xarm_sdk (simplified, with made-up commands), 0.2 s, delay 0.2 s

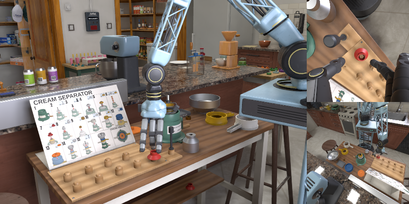R 487 336 86, -2 3 -100, -57 82 3, 73, tips 0 -50 176, 30 118 163, 0 47 178, -30 124 157. Base. Camera -263 1158 573, 65 -71 -28, -74 -67 -3
arm.set_servo_cartesian([487.3, 336.5, 86.4, 178.2, 0.1, -145.3])
arm.set_gripper_position(409)
arm.move_thumb(0.0, -49.7, 175.7)
arm.move_index(30.3, 117.9, 163.0)
arm.move_middle(0.0, 46.9, 177.8)
arm.move_ring(-30.3, 124.4, 156.7)
base.move(0.0, 0.0, 0.0)

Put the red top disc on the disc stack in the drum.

arm.set_servo_cartesian([480.3, 350.2, 74.3, 178.1, 0.4, -145.2])
arm.set_gripper_position(411)
arm.move_thumb(0.0, -49.6, 175.7)
arm.move_index(30.3, 124.2, 157.5)
arm.move_middle(0.0, 46.5, 177.8)
arm.move_ring(-30.3, 124.0, 157.1)
base.move(-0.2, 0.0, 0.0)
